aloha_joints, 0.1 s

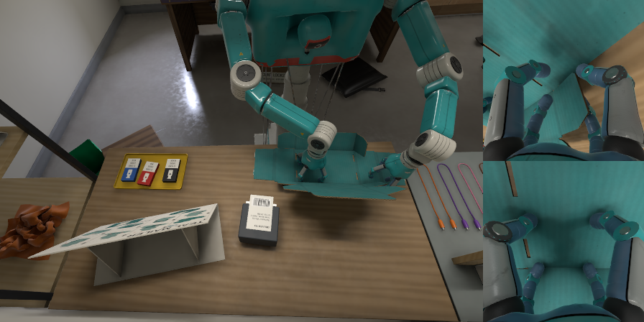R joints 73 10 -78 54 77 -76 18, 504 -15 15, 0 0 -100, 75 66 0, 81, tips 0 -47 123, 47 0 123, 0 47 123, -47 0 123. L joints 55 31 -43 59 70 -87 -70, 555 215 41, -6 -24 -97, 12 96 -24, 45, tips 0 29 124, 29 0 123, 0 -29 123, -31 0 123. Torso joints 477. Base. Camera 935 -213 810, -52 -6 -85, 0 100 -7
[0.963, 0.540, -0.747, 1.033, 1.229, -1.517, -1.219, 0.35, 0.000, 0.029, 0.124, 0.029, 0.000, 0.123, 0.000, -0.029, 0.123, -0.031, 0.000, 0.123, 1.282, 0.171, -1.368, 0.942, 1.340, -1.324, 0.306, 0.64, 0.000, -0.047, 0.123, 0.047, 0.000, 0.123, 0.000, 0.047, 0.123, -0.047, 0.000, 0.123, 0.477, 0.000, 0.000, 0.000]

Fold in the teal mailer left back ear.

[0.933, 0.568, -0.739, 1.127, 1.222, -1.512, -1.175, 0.35, 0.000, 0.030, 0.124, 0.028, 0.000, 0.123, 0.000, -0.029, 0.123, -0.029, 0.000, 0.123, 1.269, 0.158, -1.374, 0.915, 1.341, -1.314, 0.289, 0.66, 0.000, -0.047, 0.124, 0.047, 0.000, 0.124, 0.000, 0.049, 0.124, -0.043, 0.000, 0.123, 0.476, 0.000, 0.000, 0.000]
